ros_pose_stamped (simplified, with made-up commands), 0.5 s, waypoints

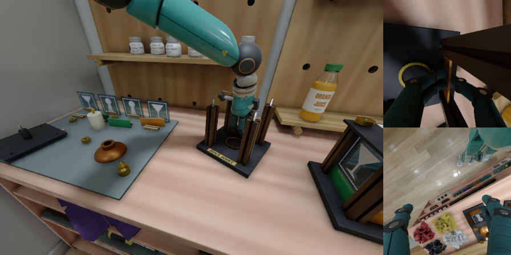R 270 -326 386, 0 0 -100, 0 100 0, 126, tips 0 -75 146, 12 74 147, -12 74 147. L 590 229 55, 32 -1 -95, 95 3 32, 1, tips 0 11 146, 12 -7 146, -12 -7 146. Base. Head 45 32. Camera 172 63 318, 60 60 -53, 71 -71 0
right_pose: {position: {x: 0.2697, y: -0.3265, z: 0.3861}, orientation: {x: -0.001, y: 1.000, z: 0.001, w: 0.000}}
right_gripper: {position: 0.1261}
right_thumb: {thumb_x: 0.0000, thumb_y: -0.0749, thumb_z: 0.1456}
right_index: {index_x: 0.0115, index_y: 0.0736, index_z: 0.1467}
right_middle: {middle_x: -0.0115, middle_y: 0.0736, middle_z: 0.1467}
left_pose: {position: {x: 0.5898, y: 0.2288, z: 0.0552}, orientation: {x: 0.686, y: 0.709, z: 0.110, w: 0.119}}
left_gripper: {position: 0.0014}
left_thumb: {thumb_x: 0.0000, thumb_y: 0.0114, thumb_z: 0.1458}
left_index: {index_x: 0.0115, index_y: -0.0074, index_z: 0.1458}
left_middle: {middle_x: -0.0115, middle_y: -0.0069, middle_z: 0.1464}
base: {forward: 0.0000, left: 0.0000, turn_left: 0.000}
head: {pan: 0.785, tilt: 0.559}

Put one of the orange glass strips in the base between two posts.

right_pose: {position: {x: 0.2695, y: -0.3265, z: 0.3861}, orientation: {x: -0.001, y: 1.000, z: 0.001, w: 0.000}}
left_pose: {position: {x: 0.5889, y: 0.2289, z: 0.0550}, orientation: {x: 0.686, y: 0.709, z: 0.109, w: 0.117}}
left_gripper: {position: 0.0101}
left_thumb: {thumb_x: 0.0000, thumb_y: 0.0161, thumb_z: 0.1459}
left_index: {index_x: 0.0115, index_y: -0.0127, index_z: 0.1461}
left_middle: {middle_x: -0.0115, middle_y: -0.0123, middle_z: 0.1468}
base: {forward: -0.0001, left: 0.0001, turn_left: 0.000}
head: {pan: 0.783, tilt: 0.559}
